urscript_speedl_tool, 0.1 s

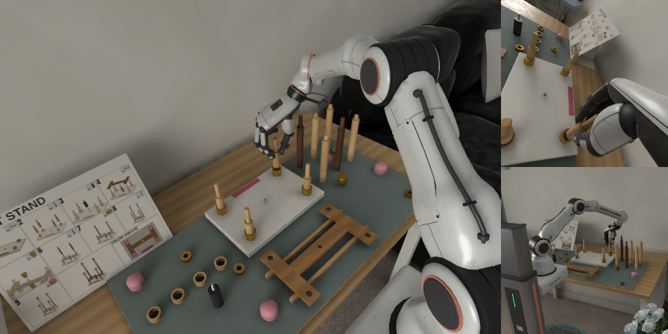R 28 640 827, 0 100 0, -98 0 -22, 15, tips 21 47 177, 34 83 178, 9 84 178, -14 61 79, -31 60 72. Base. Camera 781, -6 65 76, 100 9 0

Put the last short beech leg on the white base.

speedl(in_tool([0.002, 0.007, 0.033, 0.00, 0.00, 0.00]), a=5)
rq_move(254)
set_thumb([0.000, 0.000, 0.000])
set_index([0.000, 0.000, 0.000])
set_middle([0.000, 0.000, 0.000])
set_ring([0.000, 0.000, 0.000])
set_little([0.000, 0.000, 0.000])
set_base([0.000, 0.000, 0.00])
